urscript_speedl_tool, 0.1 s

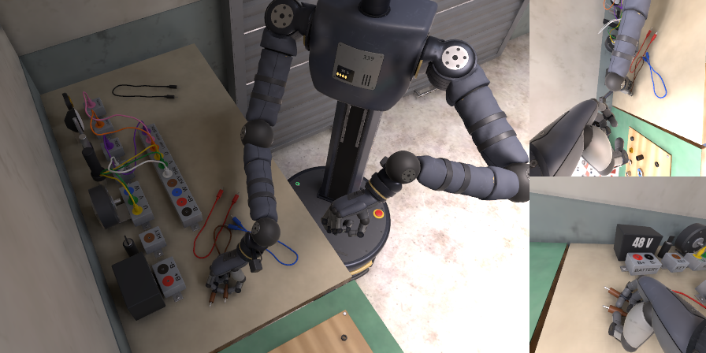R -107 1212 462, -2 90 -44, -100 0 5, 2, tips 17 33 107, 19 57 108, 6 45 63, -10 43 56, -22 42 51. L 185 1000 520, -7 82 -56, 99 0 -14, 11, tips 17 -29 106, 17 -65 108, 6 -44 74, -10 -40 66, -21 -39 60. Base. Camera 1214, 0 82 57, 100 0 0

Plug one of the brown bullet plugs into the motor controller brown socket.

speedl(in_tool([0.003, -0.005, 0.007, 0.00, 0.00, 0.00]), a=5) # right
rq_move(255) # right
set_thumb([-0.001, -0.022, 0.021]) # right
set_index([-0.005, 0.030, 0.017]) # right
set_middle([0.000, 0.000, 0.000]) # right
set_ring([0.001, -0.014, -0.003]) # right
set_little([-0.003, -0.012, -0.001]) # right
speedl(in_tool([0.000, 0.000, 0.000, 0.00, 0.00, 0.00]), a=5) # left
rq_move(227) # left
set_thumb([0.000, 0.000, 0.000]) # left
set_index([0.000, 0.000, 0.000]) # left
set_middle([0.000, 0.000, 0.000]) # left
set_ring([0.000, 0.000, 0.000]) # left
set_little([0.000, 0.000, 0.000]) # left
set_base([0.000, 0.000, 0.00])
